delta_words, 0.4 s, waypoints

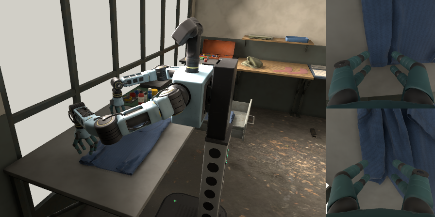R -276 708 1474, -2 100 3, 67 3 -74, 51, tips 19 -34 131, 19 33 131, -19 33 131, -19 -33 131. L -366 715 1074, 12 99 -4, 95 -12 -29, 45, tips 19 31 131, 19 -31 131, -19 -31 131, -19 31 131. Base. Camera 1512, 1 40 91, 100 -3 0

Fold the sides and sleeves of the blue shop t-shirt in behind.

R right 5 up 3 away 1 tipleft 1 open 1t500500501i500500500m500500500r500500500 L right 5 up 4 cw 1 open 1t500500500i500500500m500500499r500501500 B515508500
